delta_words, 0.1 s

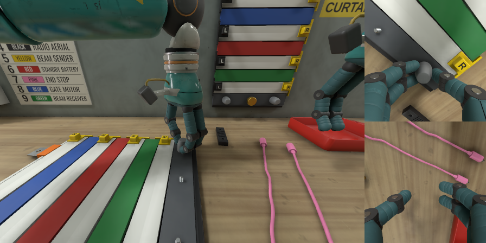R 256 90 173, 0 100 0, -4 0 100, 40, tips 0 -30 146, 12 28 147, -12 28 147. L 1 160 248, 1 100 0, -62 1 78, 15, tips 0 16 145, 12 -16 146, -12 -15 146. Base. Head 0 24. Camera 1055, 0 41 91, 100 0 0

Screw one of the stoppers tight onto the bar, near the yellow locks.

R right 0 open 1t500500500i500500500m500500500 L right 1 cw 28 close 15t500492497i500507498m500509497 B500500500 E499500
